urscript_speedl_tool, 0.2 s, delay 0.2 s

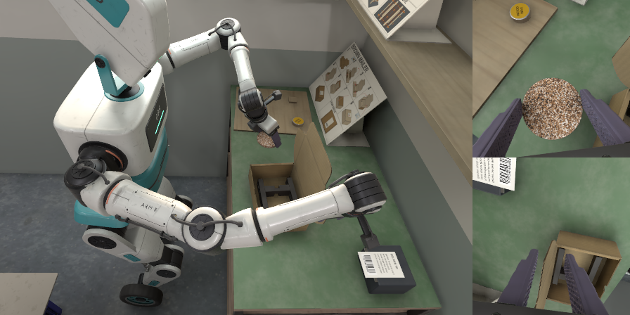R 288 672 400, 11 93 35, -99 15 -9, 40. L 172 780 801, 36 88 30, 64 0 -77, 86. Base. Camera 897, 4 75 66, 100 -6 0

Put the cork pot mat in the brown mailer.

speedl(in_tool([0.000, 0.000, 0.000, 0.00, 0.00, 0.00]), a=5) # right
rq_move(176) # right
speedl(in_tool([-0.134, 0.238, -0.065, 0.03, -0.02, -0.04]), a=5) # left
rq_move(103) # left
set_base([0.000, 0.000, 0.00])
